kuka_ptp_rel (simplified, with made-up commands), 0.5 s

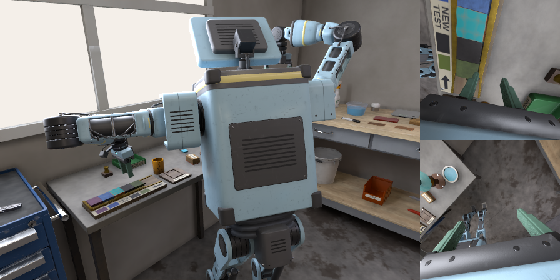R joints 3 138 34 101 138 -91 33, 397 -312 416, 0 0 -100, 0 -100 0, 110. L joints 96 101 -96 128 -95 70 -33, 288 450 69, 6 -10 -99, 86 50 0, 46. Torso joints 473. Base. Camera -817 360 584, 91 -24 -34, -26 -97 -3

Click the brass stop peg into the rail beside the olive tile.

L: PTP_REL {A1 0.91, A2 -12.90, A3 6.12, A4 -23.56, A5 3.91, A6 8.42, A7 -10.67}
L: GRIP(44.2)
